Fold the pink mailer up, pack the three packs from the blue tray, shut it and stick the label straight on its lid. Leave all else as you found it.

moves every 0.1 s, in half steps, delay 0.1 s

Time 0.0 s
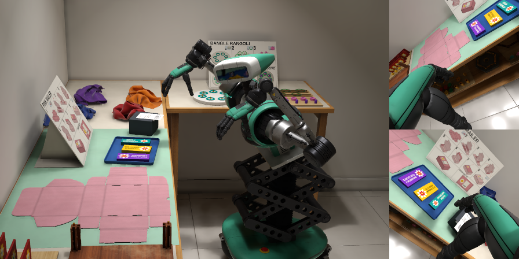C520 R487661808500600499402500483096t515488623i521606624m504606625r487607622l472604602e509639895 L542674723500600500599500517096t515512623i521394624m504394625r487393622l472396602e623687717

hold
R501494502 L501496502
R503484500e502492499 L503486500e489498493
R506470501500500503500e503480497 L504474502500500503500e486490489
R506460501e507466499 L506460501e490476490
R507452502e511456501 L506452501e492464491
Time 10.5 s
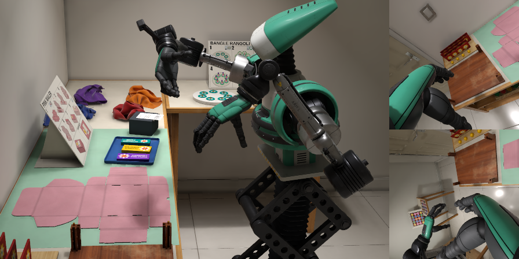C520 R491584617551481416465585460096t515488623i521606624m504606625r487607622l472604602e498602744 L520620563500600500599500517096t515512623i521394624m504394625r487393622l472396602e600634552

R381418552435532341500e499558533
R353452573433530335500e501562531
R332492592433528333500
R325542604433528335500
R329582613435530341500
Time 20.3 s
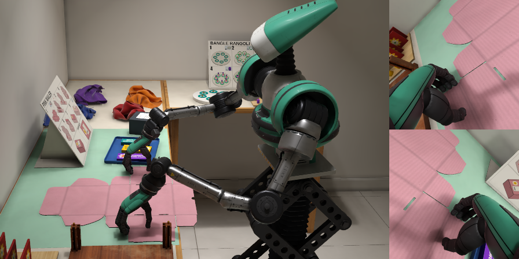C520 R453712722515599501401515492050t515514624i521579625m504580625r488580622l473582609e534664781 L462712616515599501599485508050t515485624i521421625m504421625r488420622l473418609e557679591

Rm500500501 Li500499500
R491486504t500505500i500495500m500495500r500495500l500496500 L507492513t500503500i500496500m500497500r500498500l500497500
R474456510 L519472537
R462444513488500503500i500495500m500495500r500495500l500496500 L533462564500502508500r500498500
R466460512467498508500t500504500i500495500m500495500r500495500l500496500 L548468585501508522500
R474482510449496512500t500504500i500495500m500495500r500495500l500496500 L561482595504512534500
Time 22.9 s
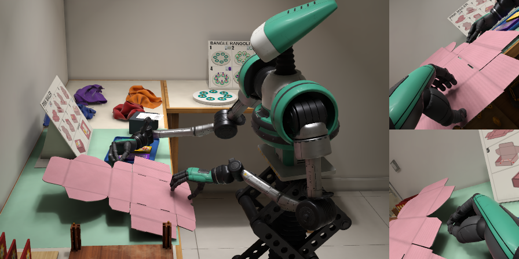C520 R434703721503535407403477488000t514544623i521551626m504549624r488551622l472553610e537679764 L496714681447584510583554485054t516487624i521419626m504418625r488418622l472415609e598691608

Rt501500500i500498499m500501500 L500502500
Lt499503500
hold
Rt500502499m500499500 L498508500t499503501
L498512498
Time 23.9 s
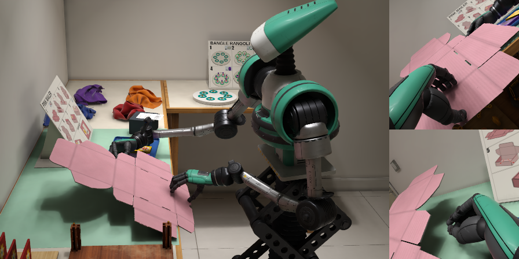C520 R434703721503535407403477488000t515541623i522551625m504549625r488551622l472553610e537679764 L496716681446584510582554485056t515489625i521419626m504418625r488418622l472415609e598691608

R497500478500492502500i499497499 Lt501491499i500505500m500503500
R494500440501480506500t501503500 Lt501484498i500508499m500505500
R493500407504470509500 Lt501487499i500505500m500504500
R492500395504466509500 Lt500495500i500500499m500501500
R493498397504466509500t501503499 Lt500503500i500497500m500499500
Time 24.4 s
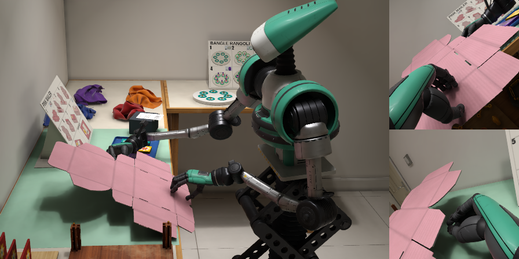C520 R434704708515537408407473474000t515541624i521551625m504549625r488551622l472553610e531678759 L496716681446584510583554485039t516478624i521425625m504421625r488418622l472415609e598691608

R493498397504468509500 Lt500505500i500496500m500498500
R494500419504474507500 L498494500t500506500
R496500456 L502482500t500506500i500497500
L504472501t499507501r500501500l500502500e494500493
L506468501t499508501i500497500m500498500r500499500l500501500
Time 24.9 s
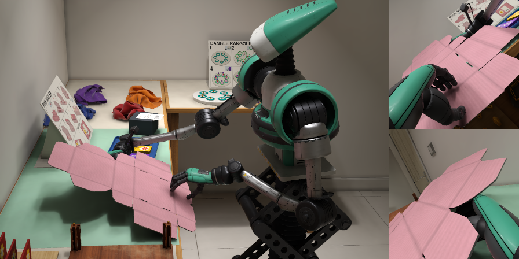C520 R434704689532540414416469455000t515542624i521551626m504549625r488551622l472553610e518672747 L496713681447584510583554485049t515484624i521420625m504420625r488418622l473416609e597691607

L504460501t499505500
L500450500t500502500r500499500l500499500
L483450498498502490500
L460464495494504473500
R502502500501498506500 L441480493488506458500
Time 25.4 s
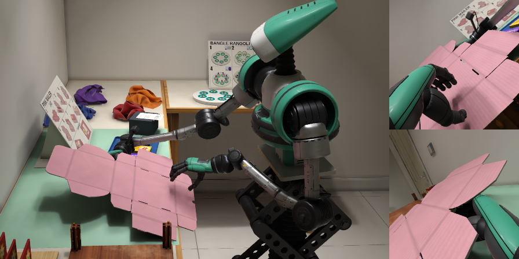C520 R435704690532540414416469455000t515542624i521551626m504549625r488551622l472553610e518673747 L495703681450586509585551484056t515488624i521418625m504418625r488417622l472416609e595691607

R504504499502494518500 L433492495487508452500e380500534
R505506497504490526500 L437506496487510452500e369486520
R505506497504488528500 L446524496487508452500e371472503
R505506497505488530500 L462542496488506456500e393466492
R505504497503488530500 L480554501490506465500e427470488
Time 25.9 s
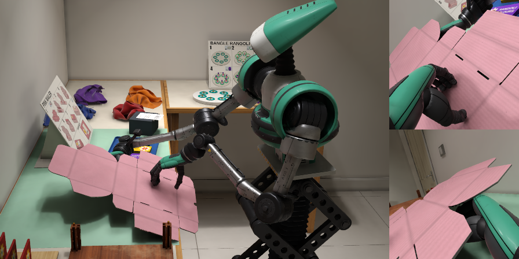C520 R435705690530547417426456449000t515542624i521551626m504549625r488551622l472553610e517672745 L481706678490599502596510475055t515488624i521418625m504419625r488417622l472416609e566690611

R505504497503492524500 L494552499495504477500m500499501e465482492
Rt501508497i499494498m501498499 L504540499e491496496
R502498500503498503500t503521491i498487495m501495497 Lm500499502
Rt505532483i498481491m501492495 Li500501501
Rt507537478i498477488m501490494 Lm500498501
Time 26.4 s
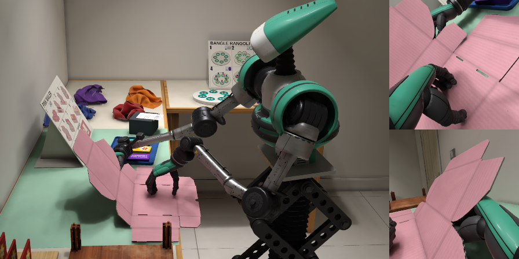C520 R436706689528551418435447445000t514545623i520551626m504549624r488551622l472553610e515670744 L480712678502600500596498473055t515488624i521418625m504419625r488417622l472416609e556686609

R502498498t507537477i499476487m501490494 Lm500498501
R517496494t507535477 L504512499i501501500
R537490491501500504500
R552484492503490512500t504528483i498480490m496491496 Lm500497501
R554478496502482518500t502520488i498484493m496494497
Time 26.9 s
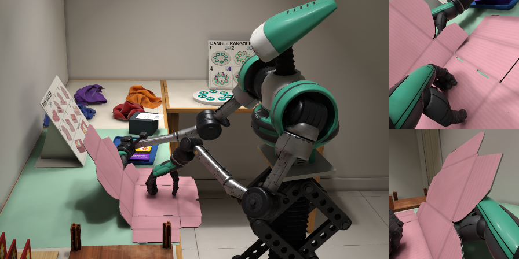C520 R441705689527551419436446445000t516547622i521552626m508550625r488551622l472553610e519674746 L480713678502600500596498473054t515488624i521420625m504420625r488417622l472416609e556686609

R551478499501476524500t502511493i500489495m498496498e519506522 Li500498500m500496501
R547482499501476522500t502502498i501494498m501500500
R531488501502484516500t502505498i500493498m501499500 Li500497500m500495501
Rt503519491i497487495m501495498 Li500497501
Rt505528485i497482491m501492496 Lm500495501
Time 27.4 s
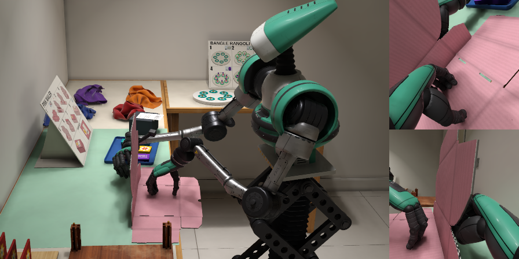C520 R451701689531557424456438435000t514545622i522551626m504549625r488551622l472553610e525677751 L480713678503600500596497473054t515488624i521420625m504420625r488417622l472416609e556686609

Rt506531481i497480489m501491494 Lm500495501
R500500500t507533479i497478488m501490494 Li500497500
Ri498477488 Li499496500
R508500500t508531480i498477488 L503508497501500506500t500495500i500505500m500504500r500505500l500504500
R521500501498500502500t507529480i498478488 L507504496506500519500m500505500
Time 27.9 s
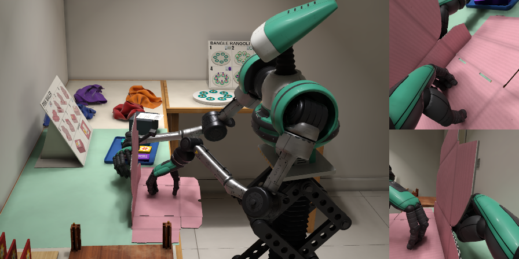C520 R451701689531557424456438435000t513551620i521550625m502549624r488551622l472553610e525677751 L480713678502600500596498473055t515488624i521419626m504418625r488417622l472416609e556686609

R527498502499500504500t506523485i499483491m503492495 L513500495511500528500t500495500m500505500r500505500l500504500
R529498502500500508500t504515490i500487494m502494497 L518498496512500532500t500496500i500506500m500505500r500505500l500504500
R525500500500500508500t503508494i501492497m502496498 L518500496512500536500t500496500i500507500m500505500r500505500l500504500
R522504499500500510500t501499499i500497500m501498500 L517502494512502536500t500496500i500507500m500505500r500505500l500504500
R520504499502502510500t498486505i498506502m501502501 L517504494512502536500t500496500i500507499m500505500r500505500l500504500
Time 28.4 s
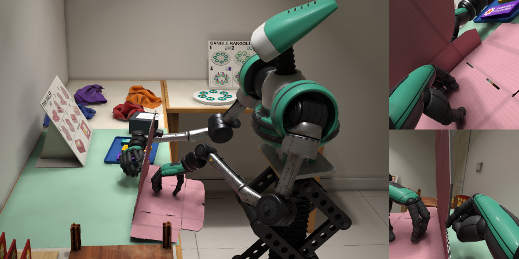C520 R457700690528558424460435436000t515555616i524545623m503548624r488551622l472553610e531680754 L482711678477597507593524473041t515483624i521429626m504426625r488426622l472423609e566688603

R518504498504502509500i499505502 L517506494512502536500t499496500i500507499m500505500r500505500l500504500
R518504496506500507500t498488504i500501500m500500501r500496500l500496500 L517508494513502538500t499496500i500506500m500505500r500505500l500504500
R514506497508500506500i501500501 L515510494513502538500t499496500i500504500m500505500r500505500l500505500
R514506497508500506500 L513512495513502538500t499497500i500504500m500505500r500505500l500505500
R514506499508502506500t497488503i502501501 L514514497513502538500t499498501i500505500m500505500r500505500l500505500e574504508
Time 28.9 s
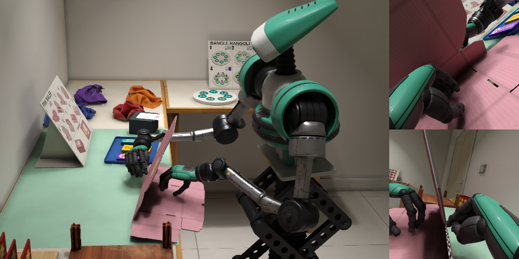C520 R461701690523563426465434433000t514552617i523547624m503548625r488547622l472550610e536682757 L485710677449585516581553475025t516476624i521438625m504434625r488434622l472430609e582689597

R514506499510502506500m500501500 L514514499511502528500t499499501i500505500m500505500r500505500l500506500e562504512
R514506499510500506500i502502501 L512514499506502515500t499500501i500505500m500505500r500505500l500506500
R512508499510500506500 L506512501t499501502i500505500m500505500r500505500l500506500
R510508500510500506500t496490503 L506512501t499500502i500505500m500505500r500505500l500506500
R512506499510500506500i501503501 L506512499t499500502i500505500m500505500r500505500l500506500
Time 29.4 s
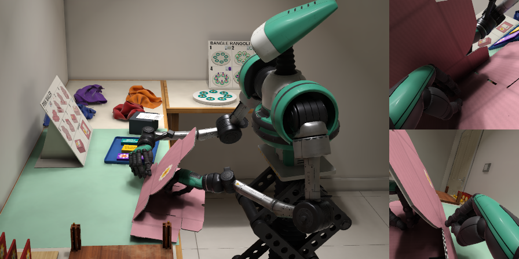C520 R464702690518570430468437429000t514550616i525547625m504546624r488547622l472549610e540682760 L487711676437575521571567477008t516466623i521446626m504441626r488442622l472439610e593689599

R512506499508502506500t496490503 L506512499t499499501m500506500r500505500l501506500
R510506500508504506500 L504510499t499499501m500506499r500505500l501505500
R508506498510504506500 L504508501t499499501
R506504499507502505500 L504506501t499499501m500502500
Lt499499501
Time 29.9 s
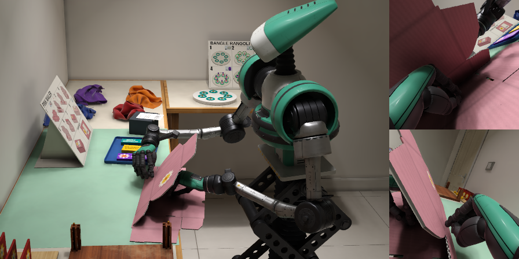C520 R466703690512575435470441425000t514550616i524547625m504546624r488547622l472549610e544683763 L488712676437575521571567477000t516459623i522448626m504449625r488449622l473447610e595689599

Lt499501501
Lt501487495i498511496m500505498
R488498501492500494500m500502501 Lt503474487i498518492m500508496
R466492504475496479500 Lt505465479i497523488m501511494
R446488504466496469500 Lt504472484i500520490m501507495
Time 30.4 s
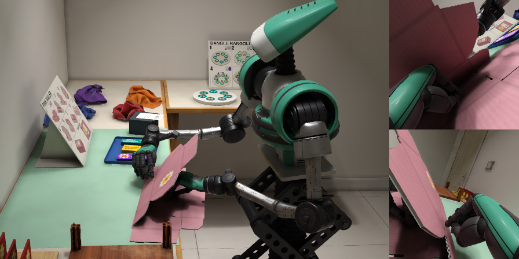C520 R464703690517570431468438429000t514550616i524547625m504546624r488547622l472549610e541683760 L488713676437575521571567477000t514454623i519448626m504451625r488449622l473447610e595689599

R435492505473498465500 Lt504479488i500517492m500506496
R436500500486508466500 Lt501488493i500512495m498503498
R440510499495518468500i502506502m500503501r500504500l501504500 Lt500497498i500507498m499501500
R446520498497526470500 Lt499506501i497500500m500498501
R447526500498528474500l500503500
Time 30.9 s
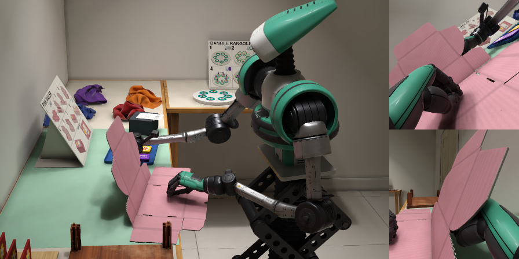C520 R451703689529554421447441440000t514550616i525547625m504546624r488548622l473551609e529679752 L488713676437575521571567477000t515454621i524448626m504451624r488449622l473447610e595689599

R457524502500524482500i501504501 L502500500i499501500
R476512501t495491503
R494504499502506498500
hold
Rm500503501 Li500502499m500501500
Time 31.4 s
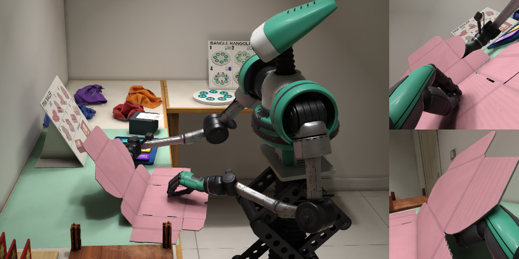C520 R444706688524551418433448448000t515548616i526553626m504546624r488551622l472553610e527679749 L489713676437574521571567477000t514457622i522448626m504450625r488449622l473447610e596689599

Ri499499500 L500498500
Ri498498500 L498484500495498489500
L501470504490498476500
Ri498498499 L506468507488498464500i499501500
L513478511484498458500
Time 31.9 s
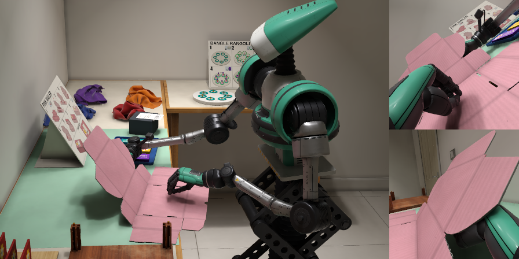C520 R444706688524551418433448448000t515547616i525552626m504546623r488551622l472553610e527679749 L489709676445581518578558476000t514458622i522449626m504451625r488449622l473447610e591689597

L517484512484498457500
Rt495493503 L517484512485498460500t501499500i500502499
Rt494485504i500501500m500504502 L512490508490500474500
Li500502499
Rt494485504 L502500500
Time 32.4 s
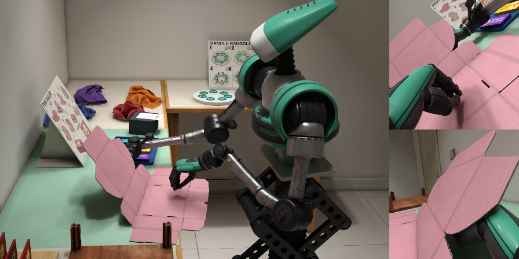C520 R444706688524551418433448448000t515543617i524552626m504547624r488551622l472553610e527679749 L493707678472596508592530473000t515458622i522449626m504451625r488449622l473447610e579690601

Ri499499500
Rt500497501
Rt502495501
Rt504513497i498491497m500496498
Rt506529489i497483492m501492495
Rt507538482i497479489m501489494
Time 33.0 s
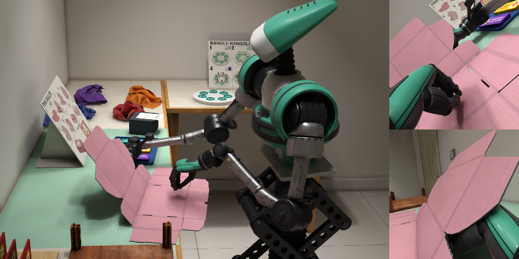C520 R444706688524551418433448448002t511532621i523550625m504549625r488551622l472553610e527679749 L493707678472596508592529473000t515458622i522449626m504451625r488449622l473447610e578690601

Rt505529484i499483490 Lt501500500i500501500
Rm500491495 Lt516494499i501486503m500496502r499498501
Ri501484491 Lt537479490i505451500m498465507r498481505l496494501
Rt506525484 Lt545465475i506422481m499425498r495443501l487470500
Lt531456463i503429472m501412480r495423485l485449490
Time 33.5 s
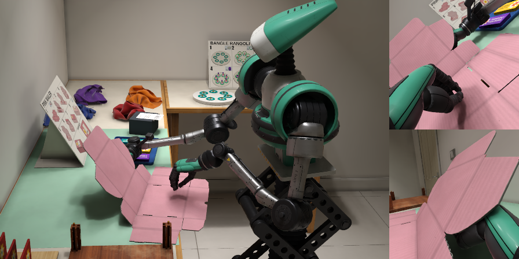C520 R444706688524551418433448448000t511544618i520544623m502548624r488551622l472553610e527679749 L493707678472596508592529473001t532452621i524431629m503441629r486444624l472446610e578690601

Ri502486493 Lt506457461i500459474m502433470r498434475l489444478
Rt506524484 Lt493471473r500462475l498461477
Rm503491495 Lt492486488i499496495m501489489r501484486l501484488
Rt506523483i504486492 Lt495495497i500495495r500493493l503493493
Rt505519486i504489494m502492495 L498508502l502496496
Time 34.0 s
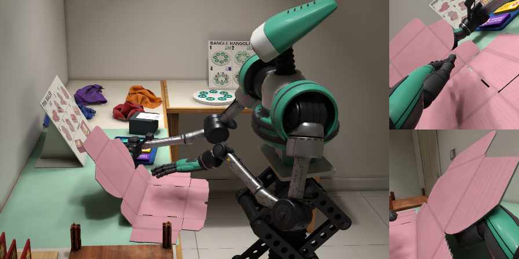C520 R444706688524551418433448448000t509544617i518545623m502549625r488551622l472553610e527679749 L493707678472596508592530473027t557397575i527362604m504348603r483358601l458381589e578690601

Rt504512492i505494498m501494497 L499536513500496500500t499500500e502504510
Rt503505497i506499501m501496498 L499562521500492500500t499500500i500497496e509508521
Rt502497501i506504502m501498500 L498576525500490500500i500496495e513510530
R500498502t500486505i502513504m501502501 L497570523500492500500i500498497
Rt499488505i501512504 L499550515500494500500
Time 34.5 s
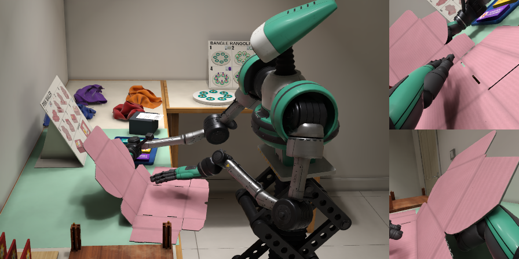C520 R444706688524551418433448448000t511543616i524543623m503550625r488551622l472553610e527679749 L492717681471596507593529477029t555396574i527358599m504347602r482355598l460377585e579691605

R505500503t501490504i500509503m500502500 L501528504i500498497
R518502506500506500500t502497502i499504501 L502518500
R534502513500514500500t502500502i499500500m500499500e560524529 L500516500
R543502517500516500500t502501502i499499500e574528534
R546498514498512502500t502507499i498493498m501497499e566520530
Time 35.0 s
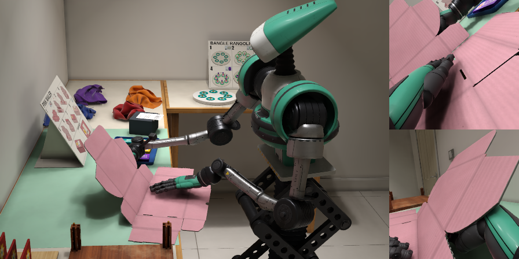C520 R446707690520552417431448451006t512531622i523553627m503551625r488551622l472553610e533682752 L492726683471596506593529479029t555396574i526358599m504347602r482355598l460377585e581692608

R550486505501496512500t504523491i497484493m501493496e547512524 Li500498498
R557472497503480522500t506536482i497478489m501489494e527502520 Li501497496
R562470494505470530500t505531483i498482490m501491495 Li501498497m500499499
R556476495505470530500t504520490i498488494m501494497 Li501498497
R536488496502480518500t504514494i499490495m500494497 Li500498497m499500500
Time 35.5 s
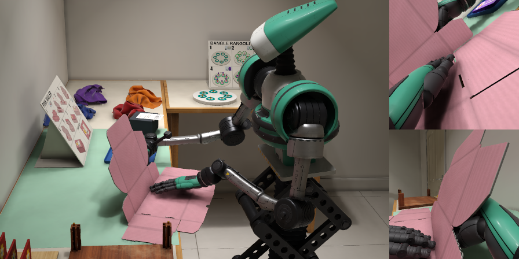C520 R460703692518555419441440446000t512544619i520545624m504548624r488551622l472553610e544684759 L492726683471596506593530479030t555396574i527357598m505347602r482355598l460377585e581692608

Rt507525486i500483490m498490494 Li500498498
R502500500500498500500t508528484i500481489m500489493
Rm502490494 Li500498497
Rt508527485 Li500498497m498500500
Li500500499
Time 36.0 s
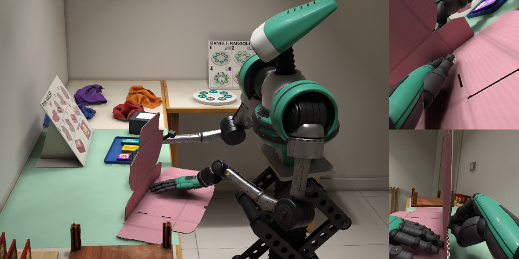C520 R464701692521558421451436441000t512546619i521545623m504550625r488551622l472553610e544684760 L492726683471595506593530479030t555396574i527356596m505347602r482355598l460377585e581692608

Rt507525485i499483491 Li500501501
R503502505499514496500t506518490i499488494m500491495
R505504513497532488500t504511494i500492497m499493497
R498508519496542482500t503503498i502496499m499496498 L502496502500506500500
R484514518495542479500t502495501i502499500m499498499 L503492503500516500500
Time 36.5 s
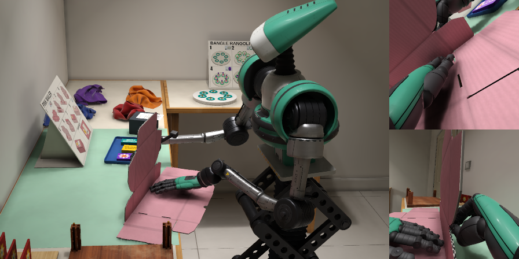C520 R464702693515557419444437446000t512546619i521547624m504551625r488551622l472553610e549685761 L492726683471596506593530479030t555396574i527356597m504347602r482355598l460377585e581692608

R467522516493536479500t501490502m500497500r500496500l500496500 L501490506500522500500m500499499
R456528512491528479500t501493502i499499499m500497500 L499490506502524498500
R452522507494514485500t503511496i498494497m501496498r500501500l500501500 L485492507502516498500m501500500
R453510501498500492500t505529486i497486492m501493494 L465496508500504500500
R458500495500490498500t507533482i497483491m502492494 L459498509500496500500
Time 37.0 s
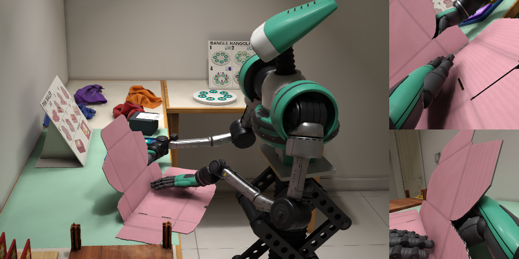C520 R456707696502551414422447466000t513540620i522546624m503548625r488548622l472550610e554687759 L492724685473596511589529465030t555396574i527357597m504346602r482355598l460377585e577690602

R463500492500488500500t507529483i498483490m502491494 L463498507500494500500
R467500489500486502500t508527484i499482490 L470500503500494500500
R469500489500486502500t507525484i500483490 L471500500500494500500m501500500
R469498489502486500500t506518489i501489494m497491495 L471498500500492500500
R469500489502488500500t504511494i501493497m497493497 L473498500500492500500
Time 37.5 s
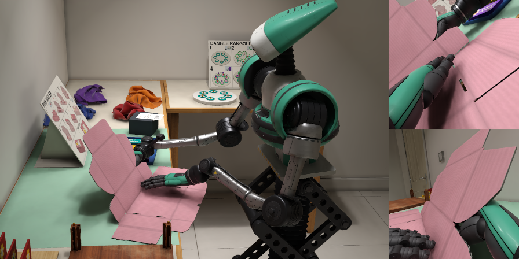C520 R447707693511551415426447459000t511547619i520544623m507551626r488551622l472553610e539684755 L483724686472596509590529469030t555396574i527357597m504347602r482355598l460377585e572690607

R467500489502488500500t504503498i503498500m498496498 L473500500500494500500e480498511
R469500489500486500500t504495501i504503502m500498500 L473500500500494500500
R478498493500490500500t501489503i500507503m500500501 L480500501
R489498496
Ri501500500m500497500r500496500l501496500
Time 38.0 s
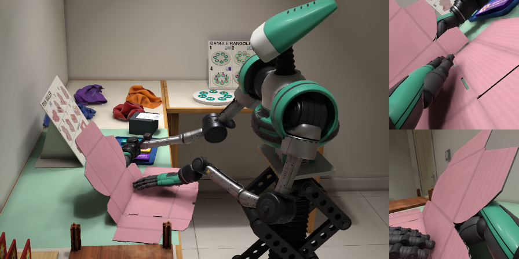C520 R440707690521551416431447451000t512542619i523547625m503551626r488551622l472553610e524677749 L476724685472596508592529474030t555396574i527357597m505347602r482355598l460377585e567690610

Rt502508498i499493497m501493498
Rt504525490i497484493m501489495
Rt506536480i496481489m502488492
R500500500t506528485i498485492m502491494 L504498501500498500500
Rt505519490i501490495m502493496 L515496505500496498500
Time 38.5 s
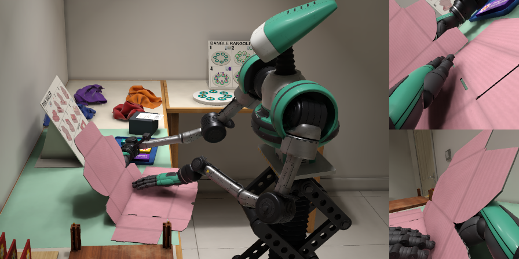C520 R439707690521551417431448450000t510542620i520543623m502547625r487547622l473549610e524677749 L476724685472596508592529474030t555396574i527357597m505347602r482355598l460377585e567690611

Rt504509495i502495498m502495497 L529494510500492498500
Rt503501499i504502501m502501499r500504500l500502500 L533496511499492496500
Rt502493502i504508503m501503500l500504500 L533498511499490496500
Rt501492502i500509503 L527508512499490496500
L523514511500492498500
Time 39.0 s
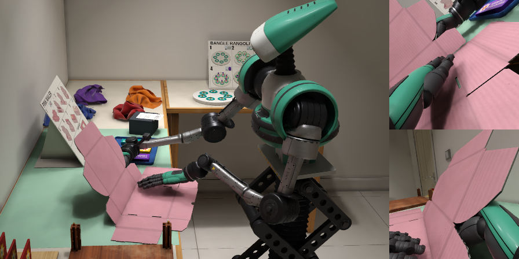C520 R439707690521551417431448450000t512540620i523546624m503550626r488550622l473552610e524677749 L483723688474596506594527481030t555396574i527357597m505347602r482355598l460377585e572692615

Rt502507498i499498500m501497499
Rt504525490i498489495m501493496 L504504501
Rt506536481i498482490m501489494
Rt505526486i496487493m501492495
Rt503511494i497491496m502491497r500496500l500496500
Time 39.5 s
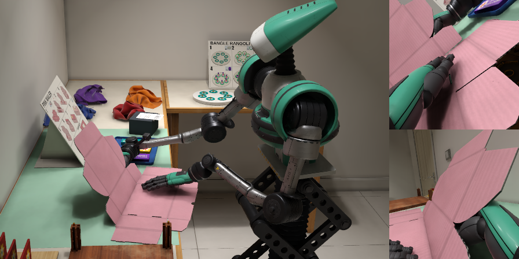C520 R439707690521551417431448450000t514550617i523543623m502548624r488551622l473553610e524677749 L485725689474596505595526483030t555396574i527357597m505347602r482355598l460377585e574692616

Rt502500499i501493497m502494498 Li500502503m500502503r500502502
Rt502493502i504500500m502499499r500500499l500499499 Li498507508m499514513r502512511
Rt501486505i506506502m502501499l500503499 Li497506507m499516514r503515513
Rt500485506i506508503m501502500r500503500 Li497508508m499516514r503515512
Ri504505503m501498501r500498500l500500501 Li498508507m498517512r504516511
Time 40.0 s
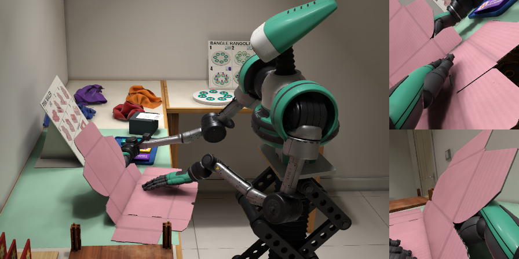C520 R439707690521551417431448450000t513550615i521543623m503548625r487549621l473551609e524677749 L484725689473596505595527483024t555396574i525362603m504353608r484363605l460377585e574692616

Rt497485505i503504502l500497500 L504508499499498496500i498509508m498517512r505517510
Rr500497500l500496500 Li499508507m498517512r506517510
Li499507505m497518511r506517509
Rt496486504i502504502 Li499509506m497518510r504517509
Ri503505502 L508520498i498510506m498517509r503518508
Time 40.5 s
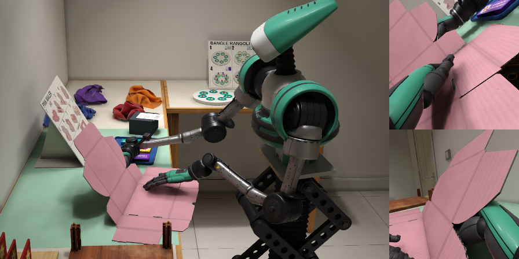C520 R440707690521551417431448451000t514548616i524544624m504546626r487547622l472549609e524677749 L483723689471595505594530484014t555396574i523372612m504362616r487373613l460377585e574692616

Rt495486503 Li499507505m498514508r502518508
Li499507504m498513508r501518508
Rm500501500 Lr500518507
Rt495490503i500504501m500506500r500504500l500504500 Lr500518507
R504498501502502502500i499503501
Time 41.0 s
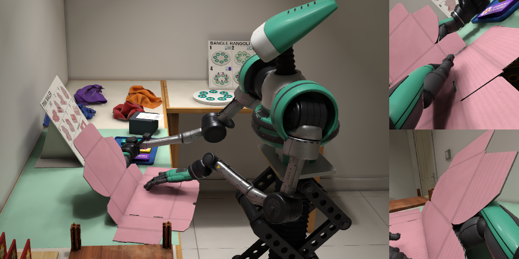C520 R440707690521551417431448451000t515543616i527549625m504543624r487547622l472549609e524677748 L483722689469595505593531483010t555396574i522377615m503366619r487378616l460377585e574692616

R524492507503512503500i498501500
R543484511502514508500t499499502i498500500 Lm499512506
R555478506501500514500t503518495i497490496m500495498
R553474498503482522500t506532486i497482491m501491495e530506524
R550480493504474526500t507533483i496481490m501490494e515498519
